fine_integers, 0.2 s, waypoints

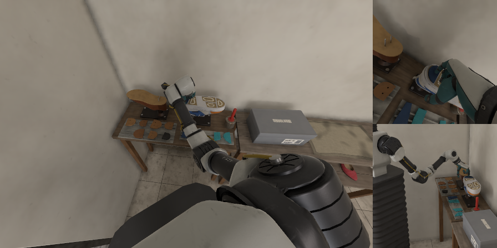R 581 -333 205, 1 0 -100, 80 -61 1, 47, tips 15 4 124, 15 89 125, 7 43 74, -10 40 66, -21 39 59. Base. Head -30 52. Camera 58 -41 754, 54 -31 -79, -50 -87 0
58105,-33309,20492,28095,13929,45,4725,1499,418,12421,1466,8942,12518,661,4345,7373,-951,4031,6581,-2132,3887,5925,0,0,0,-5196,9017

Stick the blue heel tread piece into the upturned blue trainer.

58235,-33141,20407,28109,13948,41,4695,1569,429,12423,1489,8872,12520,663,4352,7340,-1034,4022,6549,-2115,3874,5892,-1,2,2,-5181,9013
